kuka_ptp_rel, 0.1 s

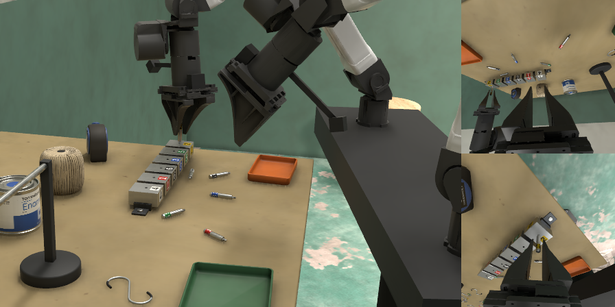R joints 16 37 80 65 80 -104, 472 -199 61, -9 15 -98, -87 -49 0, 18. L joints 37 -4 123 24 101 13, 359 98 142, 59 -22 -78, 35 94 0, 23. Camera 419 1121 461, -4 -95 -32, -100 2 4

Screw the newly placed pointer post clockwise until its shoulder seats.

R: PTP_REL {A1 0.01, A2 0.00, A3 0.05, A4 -0.18, A5 0.12, A6 -1.43}
